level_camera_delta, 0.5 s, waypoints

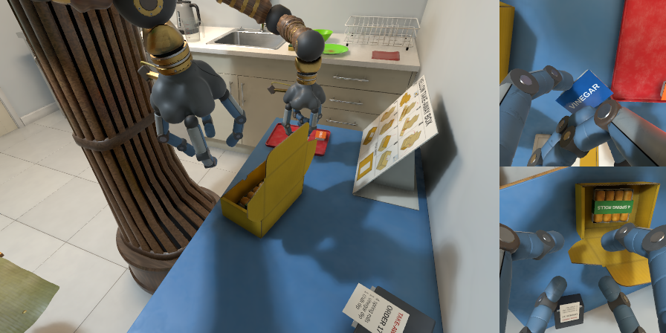R -93 309 470, 16 97 20, 98 -18 10, 65, tips 0 -42 179, 42 0 179, 0 42 179, -42 0 179. L 161 495 811, 0 100 0, -44 0 90, 0, tips 0 -34 114, 29 0 181, 0 7 139, -30 1 181. Base. Camera 1408, -2 62 78, 100 3 0

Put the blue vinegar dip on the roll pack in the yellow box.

R500500500500500500501t500500500i501500501m500500500r501500500 L471496460499459500500t500501503i498500498m500503494r503500499 B500500500
